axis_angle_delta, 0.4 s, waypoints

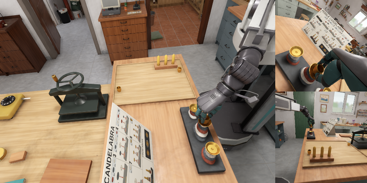R 398 585 965, -1 1 -100, 89 45 -1, 20, tips 15 29 122, 23 66 123, 6 62 122, -8 29 65, -17 31 56. Base. Camera 580 977 1532, 17 -67 -72, -98 -15 -9

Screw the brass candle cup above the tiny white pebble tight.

position: -0.2 0.2 0.0; rotation: -0.01 -0.01 -1.00 47.2; gripper: 0.5; thumb: 0.6 2.3 -0.9; index: -0.2 -1.6 -0.4; middle: 0.0 -0.9 -0.4; ring: 0.0 0.0 -0.2; little: 0.0 0.0 0.1
base: 0.0 0.0 0.0
